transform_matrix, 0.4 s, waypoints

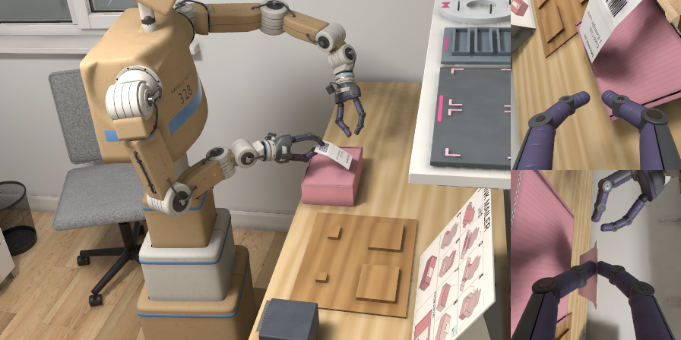R 447 41 147, 88 44 -18, 22 -3 98, 0, tips 0 -6 145, 0 6 146. L 542 134 141, 12 -65 -75, -79 40 -47, 13, tips 0 15 146, 0 -15 147. Base. Camera 580 -1662 1140, -16 83 -53, 99 13 -11
right matrix: -0.425 0.215 0.879 0.447 0.897 -0.028 0.440 0.041 0.120 0.976 -0.181 0.147; gripper: 0.000; thumb: 0.000 -0.006 0.145; index: 0.000 0.006 0.146
left matrix: -0.601 -0.791 0.117 0.542 -0.650 0.398 -0.648 0.134 0.465 -0.465 -0.753 0.141; gripper: 0.013; thumb: 0.000 0.015 0.146; index: 0.000 -0.015 0.147
base: 0.000 0.000 0.000

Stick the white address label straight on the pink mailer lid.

right matrix: -0.426 0.218 0.878 0.450 0.897 -0.028 0.442 0.050 0.121 0.975 -0.184 0.147; thumb: 0.000 0.003 0.141; index: 0.000 -0.009 0.139
left matrix: -0.602 -0.790 0.117 0.542 -0.650 0.398 -0.647 0.134 0.465 -0.466 -0.753 0.141; gripper: 0.014; index: 0.000 -0.015 0.146
